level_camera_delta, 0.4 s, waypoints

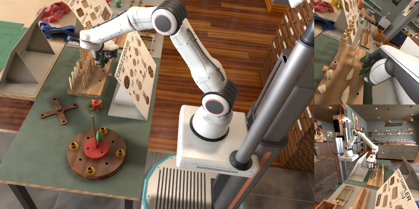R -209 966 1165, -5 100 8, 36 -6 93, 16, tips 21 47 176, 34 84 177, 9 85 178, -14 59 87, -29 54 78. Base. Camera 1059, 6 74 67, 100 -9 0

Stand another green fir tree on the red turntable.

R478457420508513501485t500504499i500499500m500497499r499500501l501500500 B500500500
